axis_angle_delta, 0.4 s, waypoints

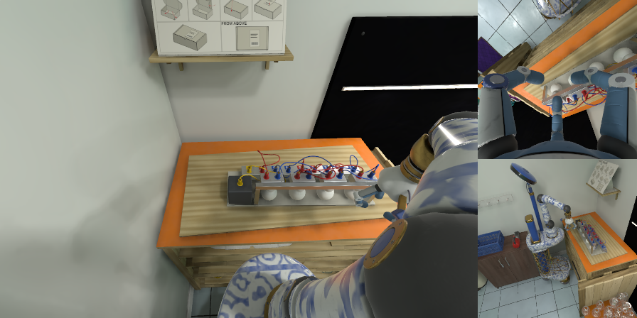R 259 -221 1155, 8 -1 -100, 91 41 7, 46, tips 0 -31 133, 27 15 133, -27 15 133. Base. Head -3 46. Camera 21 147 1597, 70 -4 -72, -5 -100 0

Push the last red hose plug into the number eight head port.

done
